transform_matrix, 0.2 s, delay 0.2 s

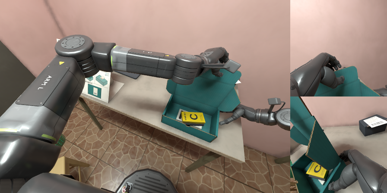R 473 -252 866, -23 78 -58, 97 16 -18, 88, tips 15 -5 124, 21 98 125, 4 99 125, -12 99 121, -28 99 105. L 523 -178 1090, 32 -64 -70, -83 18 -54, 27, tips 15 -26 124, 21 -69 125, 4 -68 125, -12 -69 121, -27 -71 109. Base. Head 14 46. Camera 100 17 1355, 63 17 -76, 24 -97 -2
right matrix: 0.048 0.971 -0.234 0.473 0.608 0.157 0.778 -0.252 0.792 -0.179 -0.583 0.866; gripper: 0.088; thumb: 0.015 -0.005 0.124; index: 0.021 0.098 0.125; middle: 0.004 0.099 0.125; ring: -0.012 0.099 0.121; little: -0.028 0.099 0.105
left matrix: -0.468 -0.825 0.316 0.523 -0.747 0.178 -0.641 -0.178 0.473 -0.536 -0.700 1.090; gripper: 0.027; thumb: 0.015 -0.026 0.124; index: 0.021 -0.069 0.125; middle: 0.004 -0.068 0.125; ring: -0.012 -0.069 0.121; little: -0.027 -0.071 0.109
base: 0.000 0.000 0.000
head: 0.245 0.801

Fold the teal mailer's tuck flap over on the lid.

right matrix: 0.051 0.972 -0.231 0.469 0.606 0.153 0.781 -0.251 0.794 -0.180 -0.581 0.866; gripper: 0.089; thumb: 0.016 -0.005 0.124; index: 0.021 0.099 0.125; ring: -0.012 0.100 0.121; little: -0.028 0.100 0.105
left matrix: -0.467 -0.826 0.315 0.523 -0.747 0.178 -0.640 -0.178 0.473 -0.534 -0.701 1.081; gripper: 0.020; thumb: 0.015 -0.032 0.124; index: 0.021 -0.065 0.125; middle: 0.004 -0.065 0.125; ring: -0.012 -0.066 0.121; little: -0.027 -0.068 0.109
head: 0.243 0.798
